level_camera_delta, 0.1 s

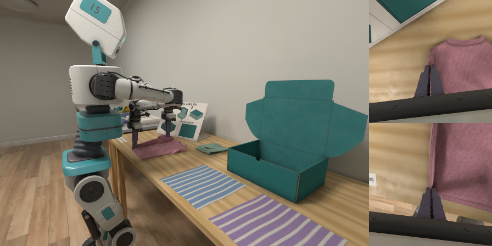R -318 373 1147, -11 98 17, 54 20 -82, 3. L -120 351 1297, -5 100 6, 55 7 -83, 4. Base. Camera 405, 0 20 98, 100 0 0

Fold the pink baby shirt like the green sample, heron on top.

R503497495507500506501 L507495489507500504496 B500500500
